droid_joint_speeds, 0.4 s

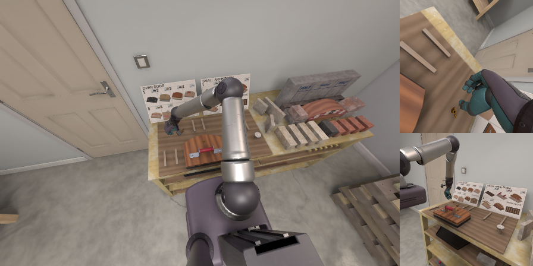R joints 8 66 40 87 -48 24 -47, 575 209 898, 25 -29 -92, 2 96 -29, 24, tips 15 27 124, 21 66 125, 4 67 125, -13 67 122, -28 69 109. Torso joints 808. Base. Camera 13 140 1681, 55 -11 -83, -20 -98 0

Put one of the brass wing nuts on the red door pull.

[0.24, 0.23, -0.01, -0.16, 0.35, -0.32, 0.40, 0.75, 0.000, 0.000, 0.000, 0.000, 0.000, 0.000, 0.000, 0.000, 0.000, 0.000, 0.000, 0.000, 0.000, 0.000, 0.000, 0.000, 0.000, 0.000, 0.000]
